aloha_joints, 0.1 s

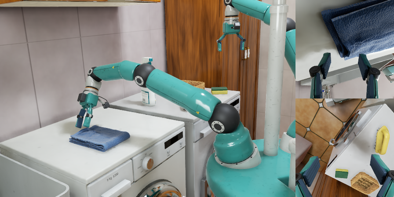R joints -33 35 45 -18 111 40, 475 -59 299, 0 0 -100, 21 98 0, 96. L joints 37 46 42 -50 91 82, 390 678 52, -47 36 -81, -83 -48 27, 56. Torso joints 449. Camera -825 674 469, 94 -22 -26, -24 -97 -5
[0.648, 0.803, 0.735, -0.881, 1.596, 1.430, 0.58, -0.580, 0.609, 0.777, -0.312, 1.933, 0.706, 1.00, 0.449]

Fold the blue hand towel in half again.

[0.642, 0.798, 0.649, -0.865, 1.647, 1.369, 0.95, -0.581, 0.609, 0.777, -0.312, 1.933, 0.706, 1.00, 0.449]
